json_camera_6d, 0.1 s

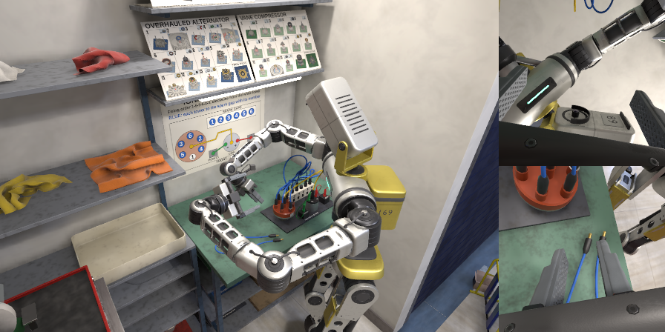R 42 154 1415, 64 68 37, 50 0 -87, 32. L -1 88 1075, 72 -25 65, -39 -92 9, 110. Base. Camera 1043, -1 -86 -52
{"right": {"position": [0.042, 0.154, 1.415], "rotation": [0.589, -0.735, 0.337, 0.498, 0.001, -0.867], "gripper": 0.032}, "left": {"position": [-0.001, 0.088, 1.075], "rotation": [-0.572, 0.315, 0.757, -0.391, -0.916, 0.086], "gripper": 0.110}, "base": [0.000, 0.000, 0.000]}

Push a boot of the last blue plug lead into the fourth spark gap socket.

{"right": {"position": [0.033, 0.185, 1.409], "rotation": [0.622, -0.778, 0.091, 0.350, 0.173, -0.921], "gripper": 0.032}, "left": {"position": [-0.001, 0.088, 1.075], "rotation": [-0.572, 0.315, 0.758, -0.391, -0.916, 0.086], "gripper": 0.110}, "base": [0.000, 0.000, 0.000]}
